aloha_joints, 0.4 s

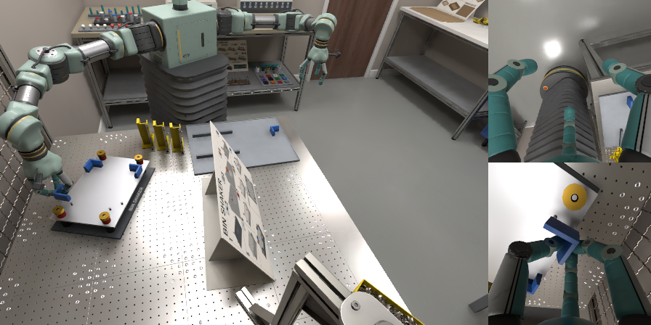R joints 111 77 -124 52 -107 98 -97, 384 -715 102, 0 0 -100, -77 -64 0, 7, tips 0 -16 146, 6 7 143, -7 7 143. L joints 87 63 -74 93 -138 130 -31, 487 426 177, 0 0 -100, 97 -23 0, 94, tips 0 55 146, 47 -27 147, -47 -27 147. Torso joints 327. Base. Camera 1138 -702 767, -50 53 -69, 69 73 6
[1.527, 1.100, -1.292, 1.614, -2.413, 2.273, -0.544, 0.66, 0.000, 0.055, 0.146, 0.047, -0.027, 0.147, -0.047, -0.027, 0.147, 1.929, 1.342, -2.168, 0.915, -1.873, 1.708, -1.686, 0.05, 0.000, -0.016, 0.146, 0.006, 0.007, 0.143, -0.007, 0.007, 0.143, 0.327, 0.000, 0.000, 0.000]

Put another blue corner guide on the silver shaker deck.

[1.527, 1.100, -1.293, 1.615, -2.412, 2.273, -0.544, 0.66, 0.000, 0.055, 0.146, 0.048, -0.028, 0.147, -0.047, -0.027, 0.146, 1.930, 1.343, -2.168, 0.917, -1.875, 1.708, -1.686, 0.00, 0.000, -0.004, 0.140, -0.001, -0.001, 0.138, 0.000, -0.001, 0.138, 0.327, 0.000, 0.000, 0.000]
